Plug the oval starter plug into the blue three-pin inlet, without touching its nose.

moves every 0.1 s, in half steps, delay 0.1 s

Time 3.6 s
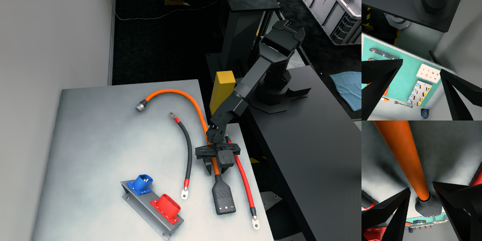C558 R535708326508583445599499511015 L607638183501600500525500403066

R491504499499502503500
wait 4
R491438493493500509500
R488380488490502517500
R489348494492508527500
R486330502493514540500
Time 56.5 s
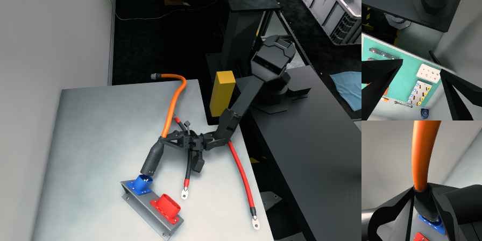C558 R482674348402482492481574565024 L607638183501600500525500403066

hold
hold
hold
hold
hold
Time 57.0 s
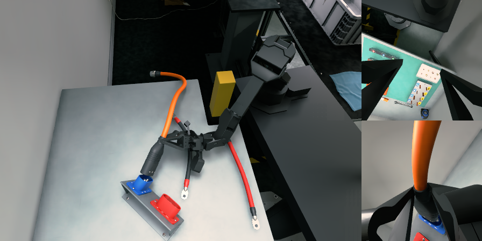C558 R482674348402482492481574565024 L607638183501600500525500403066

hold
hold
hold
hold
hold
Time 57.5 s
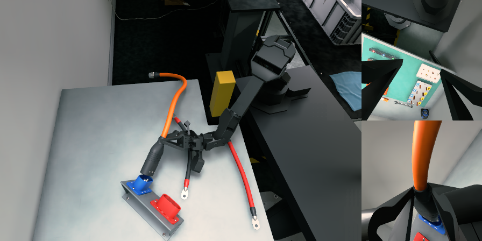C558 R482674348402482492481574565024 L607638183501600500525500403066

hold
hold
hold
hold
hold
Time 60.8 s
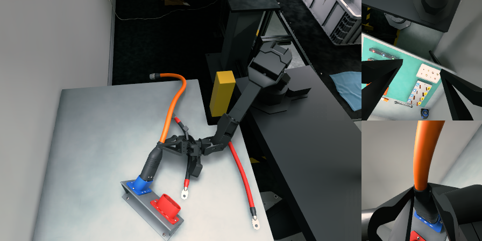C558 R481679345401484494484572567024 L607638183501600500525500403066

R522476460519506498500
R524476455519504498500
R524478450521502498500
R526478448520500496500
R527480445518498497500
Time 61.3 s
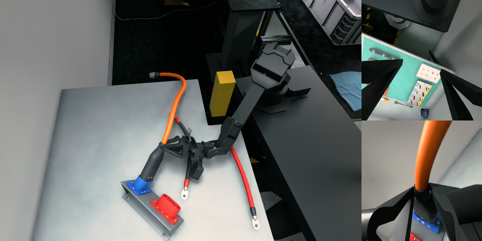C558 R483678344401488501492567574025 L607638183501600500525500403066

R527482445518496497500
R525484446515494496500
R523484447
R519480453511490500500
R515478459
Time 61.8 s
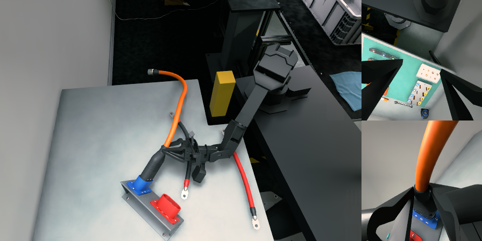C558 R485679341400492503497564577025 L607638183501600500525500403066

hold
hold
hold
hold
hold
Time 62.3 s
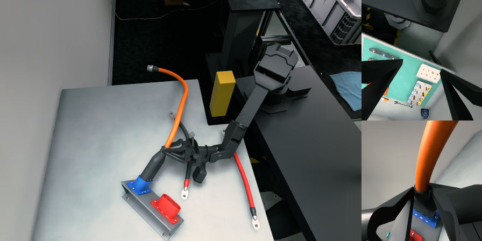C558 R485679341400492503497564577025 L607638183501600500525500403066

hold
hold
hold
hold
hold
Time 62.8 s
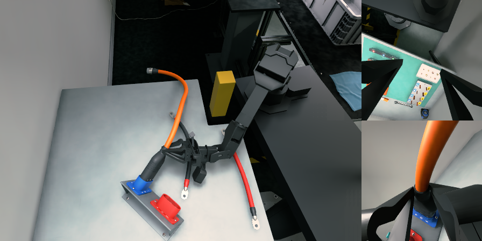C558 R485679341400492503497563577025 L607638183501600500525500403066

hold
hold
hold
hold
hold
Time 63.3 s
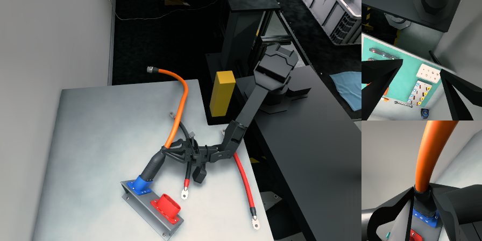C558 R485679341400492503497563577025 L607638183501600500525500403066

R514478457509492501500
R516480452510492498500
R515484448511492495500
R512492447512492493500
R509504444511488491500
R506516443511486489500
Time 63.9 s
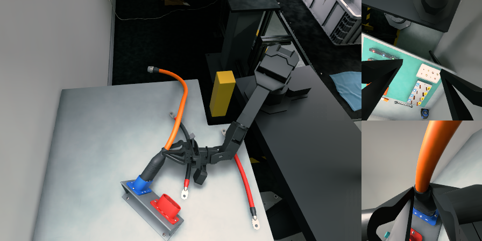C558 R485679339400497504501562579025 L607638183501600500525500403066

R506522443511484489500
R506528443511484489500
R505528446510482487500
R505528446511482489500
R506526447511482489500
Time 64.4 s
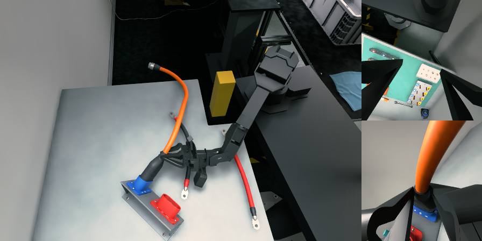C558 R483681336400503502503563578025 L607638183501600500525500403066

R507526449511484489500
R507528449
R507528449509484492500
R509526450510484493500
R499470498495500504500
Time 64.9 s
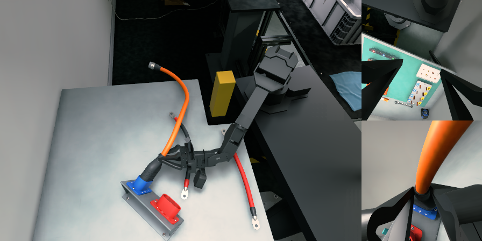C558 R482682335400507501505563578025 L607638183501600500525500403066

R499470498
hold
hold
hold
hold
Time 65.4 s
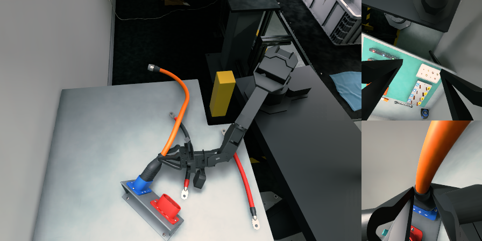C558 R482682335400507501505563577025 L607638183501600500525500403066

hold
hold
hold
hold
hold
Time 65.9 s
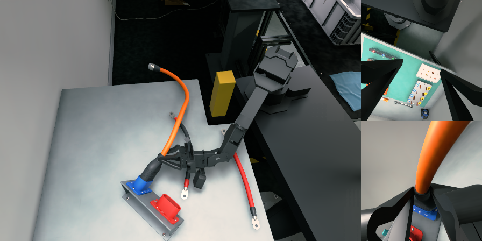C558 R482682335400507501506563577025 L607638183501600500525500403066

R499474503497500503500
R501474508496502502500
R500470511494504502500
R498466512
hold
hold
R499474509496502502500
R502482506
R502484504498500501500
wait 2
R500476500497500503500
R497468497497500503527
hold
R496466495495500504500
hold
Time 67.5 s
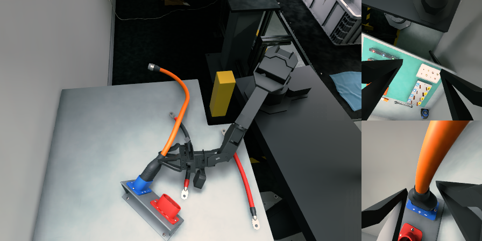C558 R482682335400508502506563577052 L607638183501600500525500403066

R503462497
R529446501490500507500
R562424504486502508500
R592398511482502510500
R604376519479504507500
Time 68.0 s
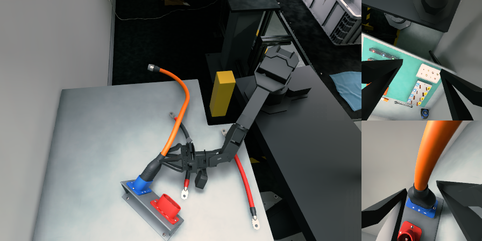C558 R486682335400508502507564576052 L607638183501600500525500403066

R589370536473508503500
R568370553467512499500
R540378568459516496500
R518392573456518493500
R505408567458518494500
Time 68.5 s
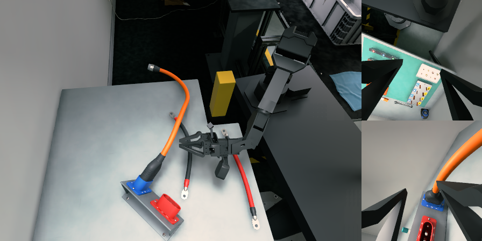C558 R500665342401511507513575565052 L607638183501600500525500403066

R497424558464516496500
R498438540472512501500
hold
hold
hold
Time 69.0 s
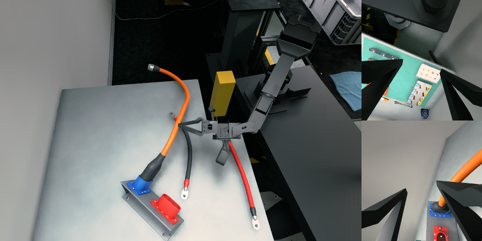C558 R499660350403518514522583551052 L607638183501600500525500403066

R501452532476508499500
R498448557463518494500
R493442586450528491500
R489442601443534489500
R485444613436542488500
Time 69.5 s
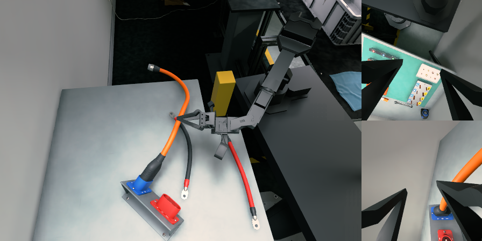C558 R499658358406526520532587537052 L607638183501600500525500403066

R485446617431548490500
R487450623426554490500
R493456627422560490500
R496464628419564489500
R500472626417570490500
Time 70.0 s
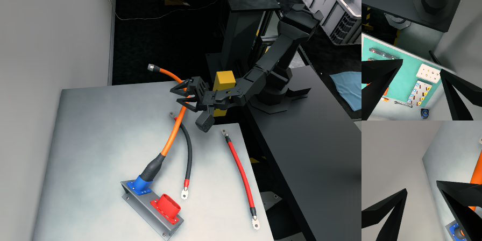C558 R496657380420549535547587485052 L607638183501600500525500403066

R502482623415574490500
R505490618414580491500
R509506612417584488500
R512518604418588485500
R515520596419590483500
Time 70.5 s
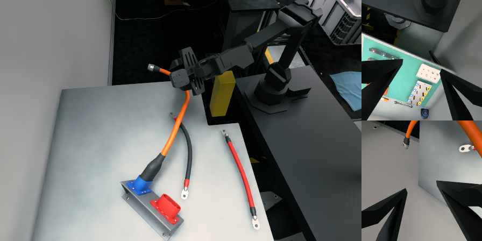C558 R496662402448577536531556424052 L607638183501600500525500403066

R515520587419592483500
R517520580422594481500
R516522574423594478500
R516524569427592477500
R515524565431590475500
